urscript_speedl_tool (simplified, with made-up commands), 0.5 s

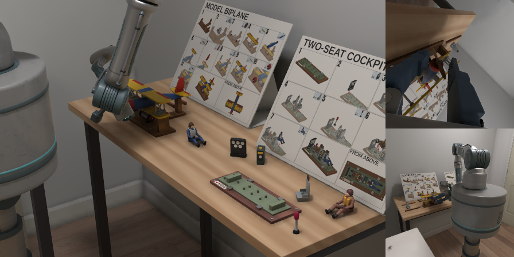R -234 632 1716, -4 37 93, -44 -84 31, 44. Base. Camera 726, -2 39 92, 100 4 0

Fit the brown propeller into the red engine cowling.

speedl(in_tool([-0.011, -0.029, -0.032, 0.00, 0.00, 0.00]), a=5)
rq_move(131)
set_base([0.000, 0.000, 0.000])
